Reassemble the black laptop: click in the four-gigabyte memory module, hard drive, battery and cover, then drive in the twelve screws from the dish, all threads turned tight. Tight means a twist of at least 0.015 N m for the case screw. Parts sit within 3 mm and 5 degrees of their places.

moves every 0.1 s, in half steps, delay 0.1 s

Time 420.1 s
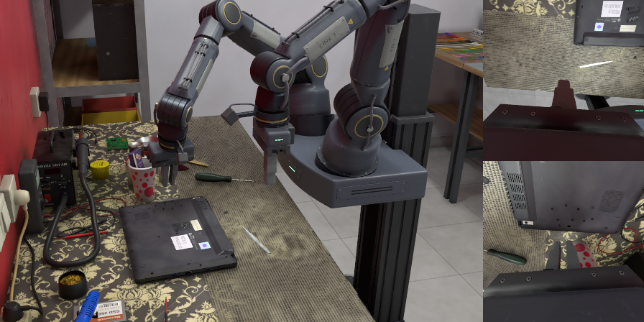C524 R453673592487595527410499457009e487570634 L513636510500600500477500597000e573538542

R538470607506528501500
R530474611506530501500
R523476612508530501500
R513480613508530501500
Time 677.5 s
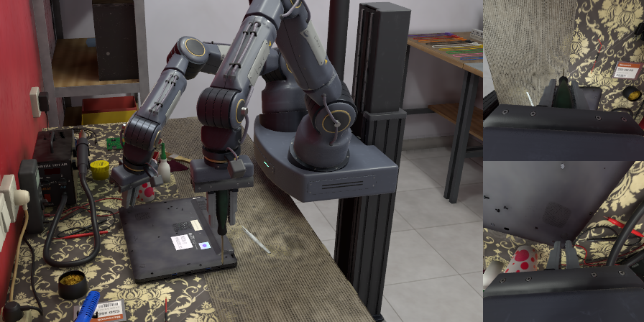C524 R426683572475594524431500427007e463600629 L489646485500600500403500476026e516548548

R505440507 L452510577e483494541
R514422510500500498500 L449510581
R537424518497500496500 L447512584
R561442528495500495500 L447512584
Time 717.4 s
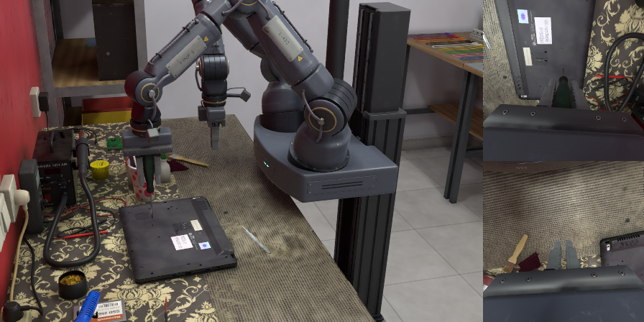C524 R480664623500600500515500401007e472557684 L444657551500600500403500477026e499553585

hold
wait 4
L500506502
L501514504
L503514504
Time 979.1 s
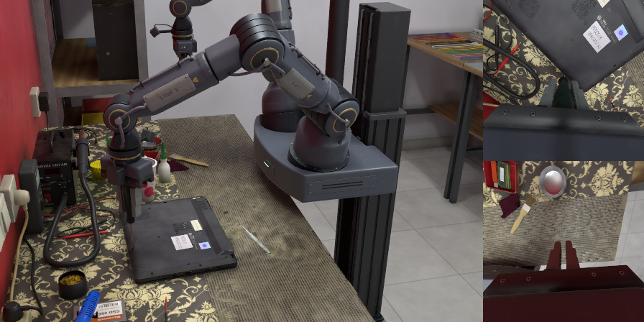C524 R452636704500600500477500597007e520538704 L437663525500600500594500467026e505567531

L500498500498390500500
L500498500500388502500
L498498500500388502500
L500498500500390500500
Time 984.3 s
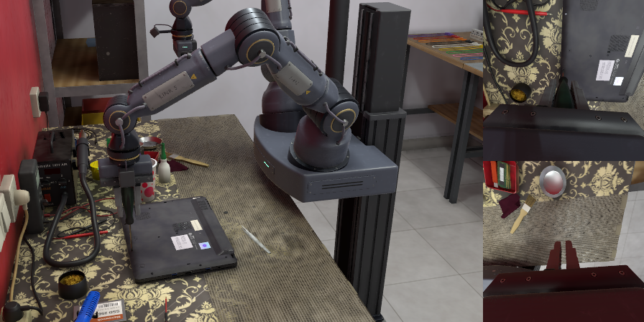C524 R452636704500600500477500597007e520538704 L436663525500600499600500504026e505567531

L506506499502612498500
L504506499502614498500
L506504499502608500500
L506504499500570500500
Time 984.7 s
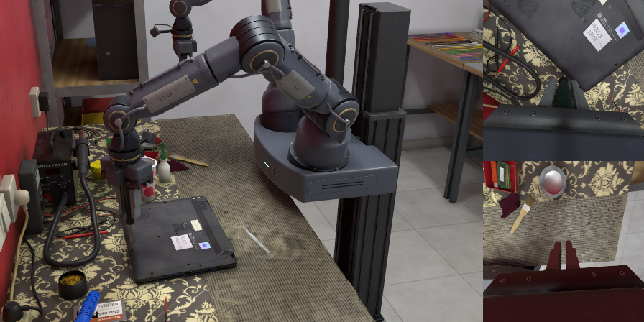C524 R452636704500600500477500597007e520538704 L437663525500600499571500430026e507570527

hold
hold
hold
L504498499
L504494499502494498500
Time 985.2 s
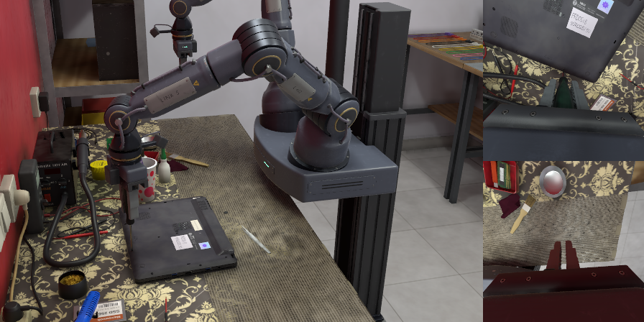C524 R452636704500600500477500597007e520538704 L437663525499600499556500417026e507570526

L502492500502456500500
L500494502500412500500
L498496502498392500500
L498498502498392500500
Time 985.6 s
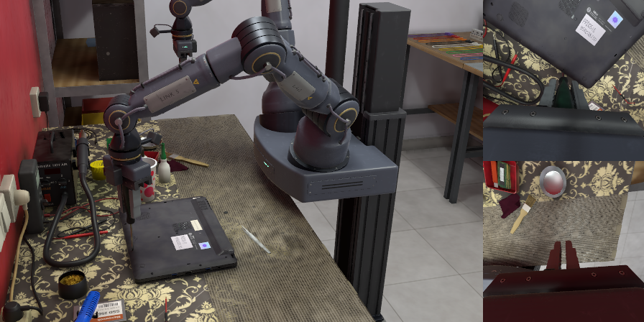C524 R452636704500600500477500597007e520538704 L437663525500600500586500449026e506568529

L500498500500390500500
L500496500500388502500
L498496500500388500500
L500498500500390500500
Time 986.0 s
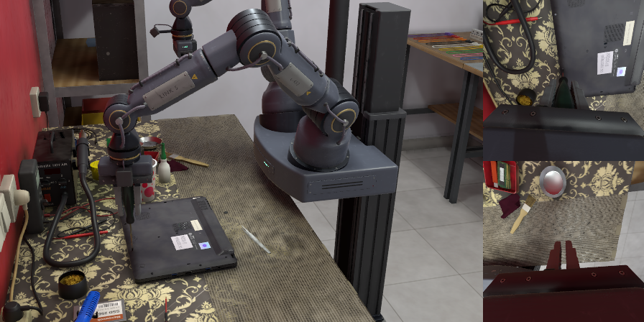C524 R452636704500600500477500597007e520538704 L437662525500600500596500528026e504565534

L500500500500390500500
L500498500500390500500
L500498500500390500500
L502498498500390500500
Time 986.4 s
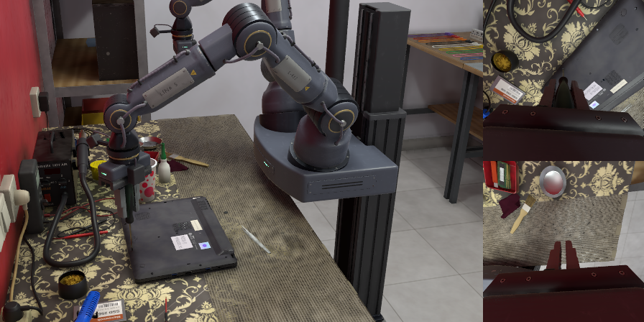C524 R452636704500600500477500597007e520538704 L436663525500600500544500590026e502563539

L502498498500388500500
L502498498500388500500
L502500498500388500500
L502498498500388500500
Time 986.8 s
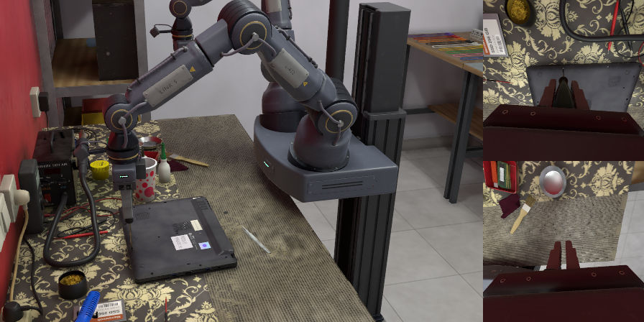C524 R452636704500600500477500597007e520538704 L436663524500600500463500593026e499562545

L504498499500388500500
L504498499500388500500
L504500499500388500500
L504498499500388500500
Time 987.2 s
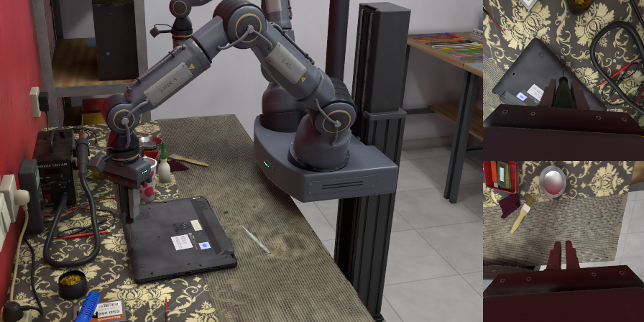C524 R452636704500600500477500597007e520538704 L436663524500600500406500535026e496561551

L504498499500390500500
L504498501500390500500
L504500501500390500500
L504498501500390500500
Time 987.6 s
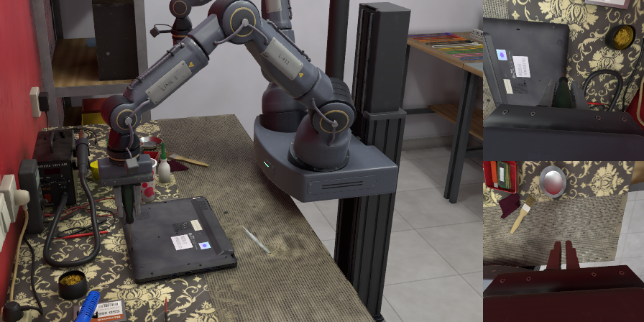C524 R452636704500600500477500597007e520538704 L437663524500600500411500455026e493561558

L504498501500388500500
L504498501498388500500
L502498502498388500500
L502500502500398500500
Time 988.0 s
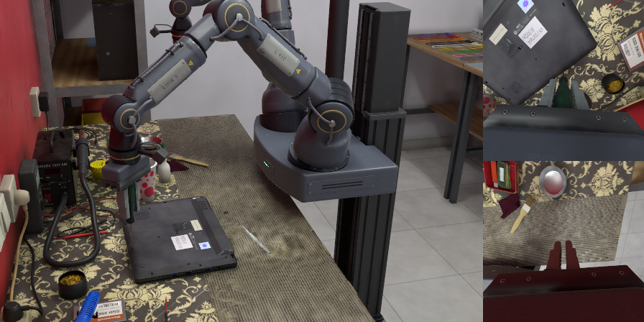C524 R452636704500600500477500597007e520538704 L437663524500600500474500404026e490563565

L502502500500434500500
L502506500500478500500
L502506500
L502506500500508500500
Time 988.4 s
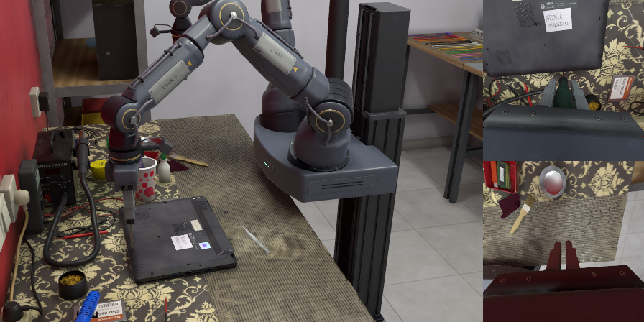C524 R452636704500600500477500597007e520538704 L437663525500600500513500401026e489564568

L502504500500546500500
L502504498500588500500
L502504498502608500500
L502504498502612500500
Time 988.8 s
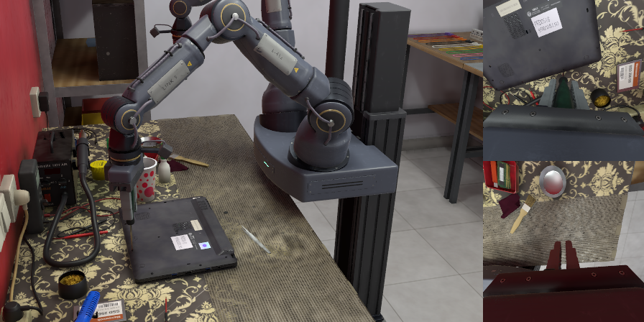C524 R452637704500600500477500597007e520538704 L437663524500600499470499405026e491563563

L502504500502612500500
L500504500502614500500
L500504500502614500500
L500504500502612500500
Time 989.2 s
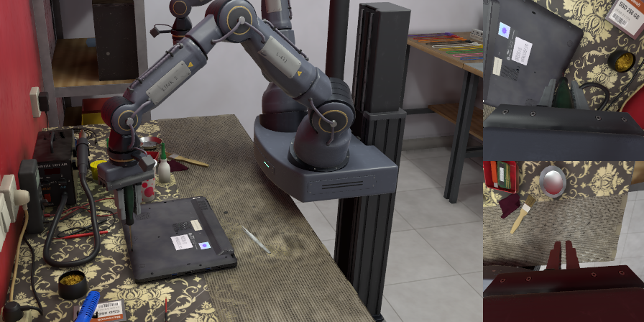C524 R452637704500600500477500597007e520538704 L436663524500600499409500458026e494562556

L502504502502612500500
L502504502502614500500
L502504502502612500500
L502504502502616498500
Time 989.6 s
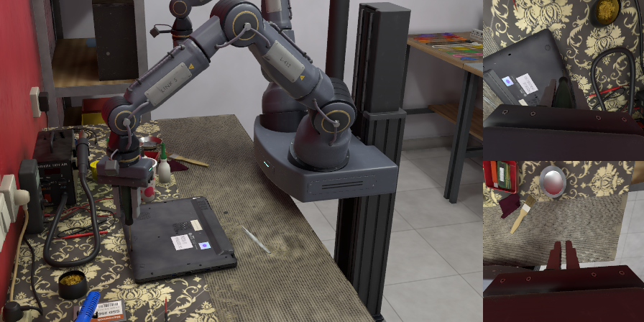C524 R452636704500600500477500597007e520538704 L436663524499600499407500537026e497562549

L503504504500616498500
L503504504500616500500
L504504501502614500500
L504504501502614498500
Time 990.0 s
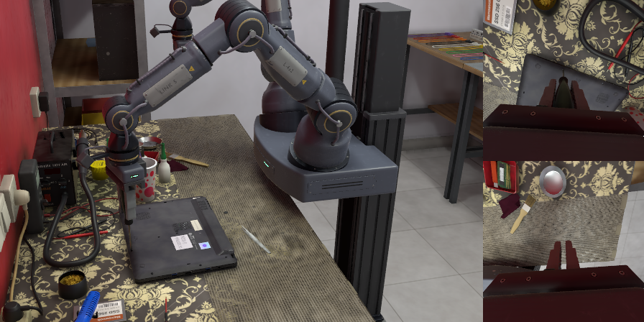C524 R452636704500600500477500597007e520538704 L436663525499600499466500594026e500563543

L505504503500614498500
L505504503500614498500
L504504501500614500500
L506504501502614500500
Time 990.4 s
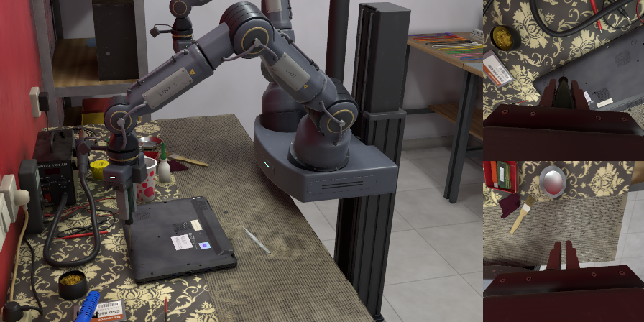C524 R452636704500600500477500597007e520538704 L436663525500600499547501588026e502564538

L506504501502614500500
L506504501500614498500
L506504501500612498500
L506504499500612498500
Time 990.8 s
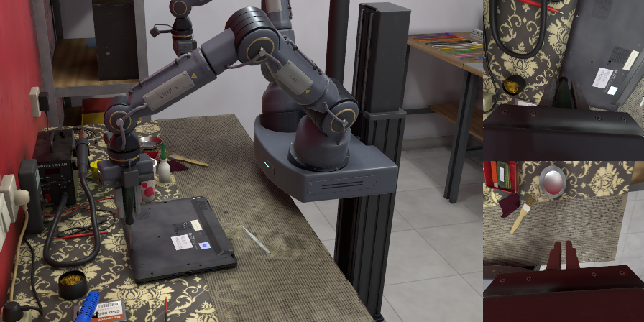C524 R452636704500600500477500597007e520538704 L436663525500600499597500524026e504566532

L506504499502612500500
L506504499502614500500
L506504499500614500500
L504504499500606498500
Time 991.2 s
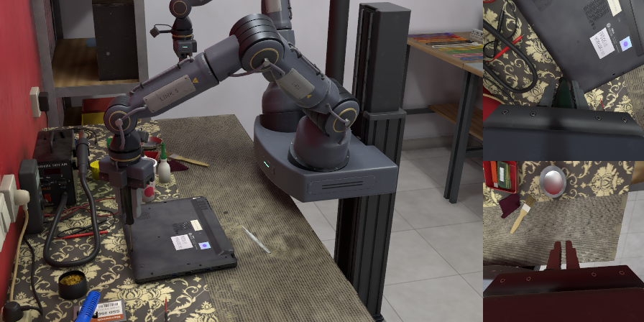C524 R452636704500600500477500597007e520538704 L437663525499600500584500445026e507569527

L504504499500568498500
L504504499502528500500
L504504499502506500500
hold
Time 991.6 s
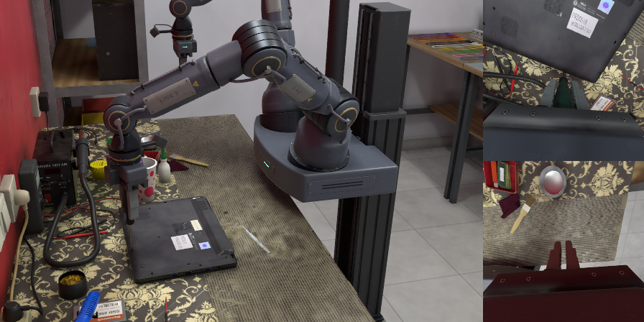C524 R452636704500600500477500597007e520538704 L437663525499600500555500417026e508570525

hold
L504498501
L504494501500494500500
L502492502500456500500
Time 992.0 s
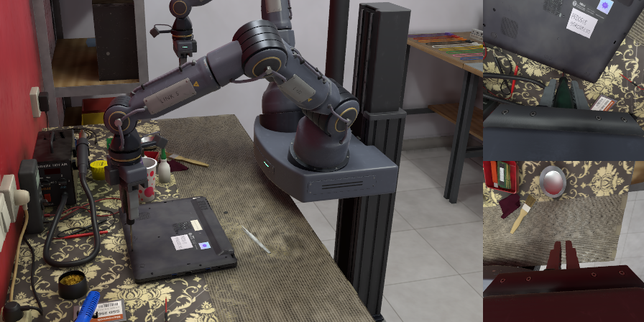C524 R452637704500600500477500597007e520538704 L437663525500600500557500418026e508570526

L500494502500414500500
L498496502500396500500
L498496500500392500500
L500498500500392500500
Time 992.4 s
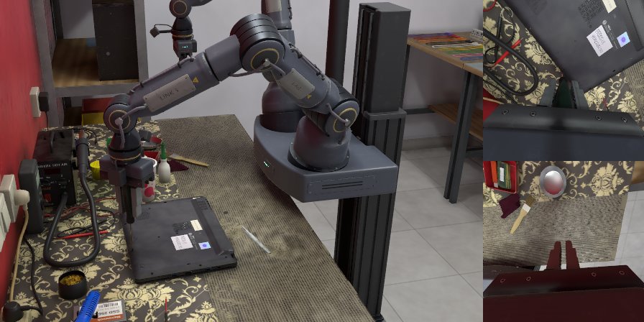C524 R452636704500600500477500597007e520538704 L437663525500600500597500475026e506567530

L500498500500390500500
L500498500500390500500
L498498500500388500500
L500498500500392500500
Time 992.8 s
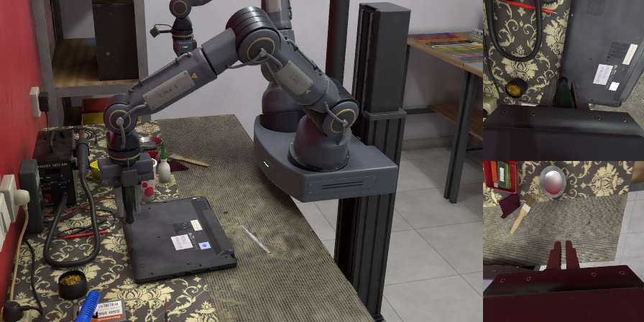C524 R452636704500600500477500597007e520538704 L436663525500600500584500554026e504565535

L500498500500390500500
L502498498500390500500
L502498498500392500500
L502498498500388500500
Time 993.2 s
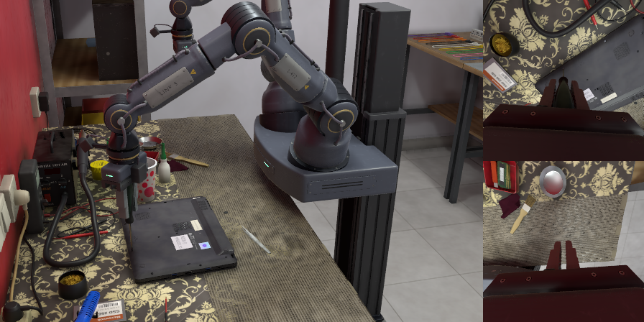C524 R452636704500600500477500597007e520538704 L436663525500600500519500598026e501563540

L500498500500388500500
L502498500500392500500
L504498497500390500500
L504500497500390500500
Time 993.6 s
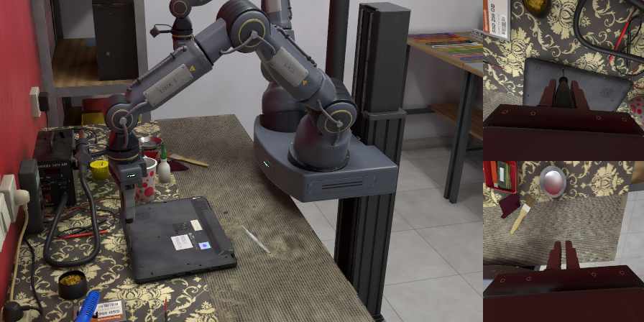C524 R452636704500600500477500597007e520538704 L436663524500600500441500581026e499562546

L504500499500388500500
L504498499500388500500
L504498499500400500500
L502502500500438500500
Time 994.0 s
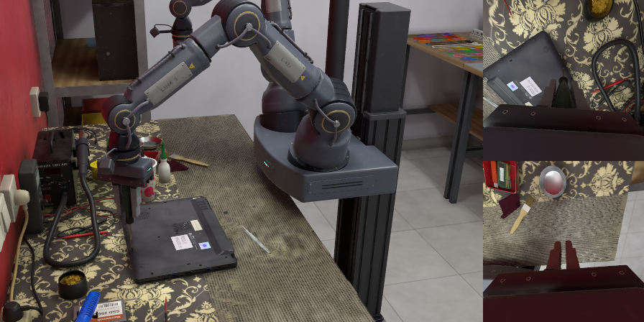C524 R452636704500600500477500597007e520538704 L436663524500600500401500513026e496561552

L502506500500476500500
L502510500
L502510500500508500500
L502510500500546500500
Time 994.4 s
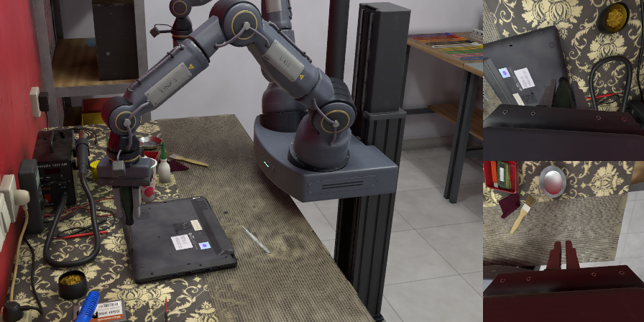C524 R452636704500600500477500597007e520538704 L436664524500600500400500504026e495562552

L500510502500588500500
L500510502500608500500
L500510502502610500500
L502510502502612500500
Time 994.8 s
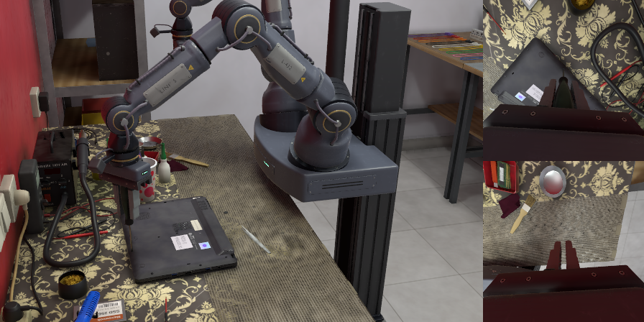C524 R452637704500600500477500597007e520538704 L436664524500600499427501568026e497562547

L502510502502614500500
L503510504502614500500
L505510503502612500500
L505510503502612500500
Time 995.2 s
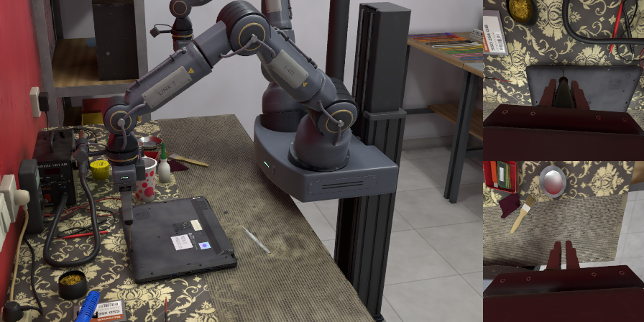C524 R452637704500600500477500597007e520538704 L436664525500600499490501599026e499563543

L505510503502612500500
L507510503502612500500
L507510503502614500500
L506510501502614500500
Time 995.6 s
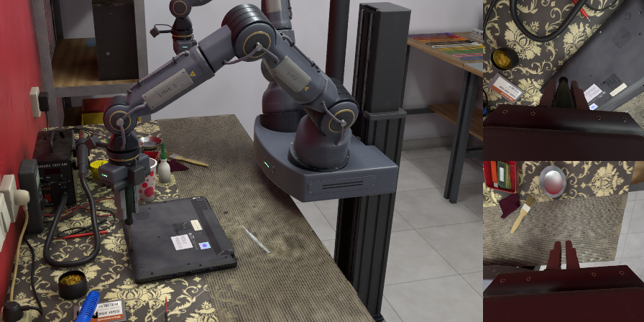C524 R452636704500600500477500597007e520538704 L436664525499600499573501568026e503565536

L506510501502612498500
L506510501502612498500
L506510501500614500500
L508510499500614500500
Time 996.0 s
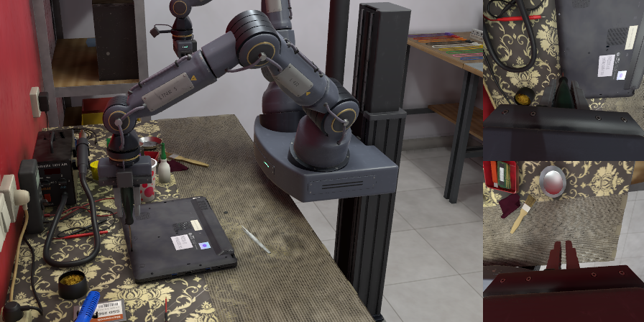C524 R452636704500600500477500597007e520538704 L436664525500600500600500494026e505567531

L506510499500614500500
L506510499502612498500
L506510497502606498500
L506510497502568500500
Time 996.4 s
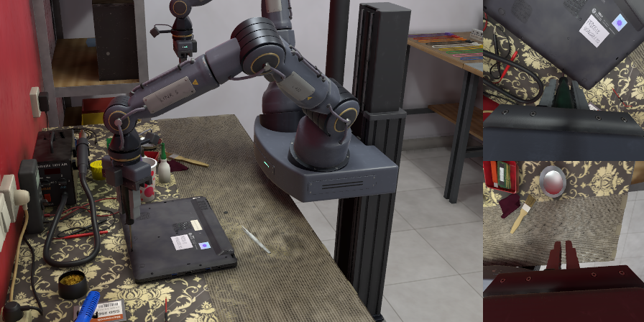C524 R452636704500600500477500597007e520538704 L437664525500600500564500423026e507570526

hold
hold
hold
L504498501
L504486501500498498500
